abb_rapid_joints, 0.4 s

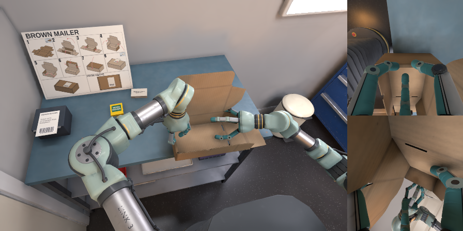R joints 40 37 -44 101 -106 48 46, 561 -51 867, 39 86 -34, -90 43 5, 120, tips 0 -68 147, 59 34 147, -59 34 147. L joints 90 31 -87 94 -127 113 54, 521 145 890, 0 0 -100, 88 47 0, 30, tips 0 24 147, 16 -14 144, -21 -12 147. Torso joints 286. Base. Camera 156 260 1544, 57 -16 -81, -22 -97 4
T_ROB_R: MoveAbsJ [40.4,37.4,-44.0,101.3,-105.6,48.4,46.2], vmax, fine, tool0;
T_ROB_R: g_MoveTo 119.6;
T_ROB_R: Set_thumb [0.0,-67.5,146.7];
T_ROB_R: Set_index [58.9,33.6,146.8];
T_ROB_R: Set_middle [-58.9,34.1,147.1];
T_ROB_L: MoveAbsJ [90.2,31.1,-87.4,94.4,-126.8,113.1,54.4], vmax, fine, tool0;
T_ROB_L: g_MoveTo 30.1;
T_ROB_L: Set_thumb [0.0,24.1,146.6];
T_ROB_L: Set_index [15.9,-13.8,143.9];
T_ROB_L: Set_middle [-20.9,-11.5,147.1];
Set_torso [286.0];
Set_base [0.0,0.0,0.0];

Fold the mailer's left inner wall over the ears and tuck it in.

T_ROB_R: MoveAbsJ [40.1,36.9,-44.4,99.6,-105.2,48.2,44.1], vmax, fine, tool0;
T_ROB_R: g_MoveTo 141.6;
T_ROB_R: Set_thumb [0.0,-65.9,146.8];
T_ROB_R: Set_index [99.6,37.6,129.4];
T_ROB_R: Set_middle [-59.2,34.3,147.0];
T_ROB_L: MoveAbsJ [85.6,31.4,-88.2,93.2,-128.5,109.0,54.9], vmax, fine, tool0;
T_ROB_L: g_MoveTo 35.3;
T_ROB_L: Set_thumb [0.0,24.2,146.7];
T_ROB_L: Set_index [23.7,-15.2,148.8];
T_ROB_L: Set_middle [-21.1,-11.5,147.0];
Set_torso [285.1];
Set_base [-0.5,0.2,0.1];
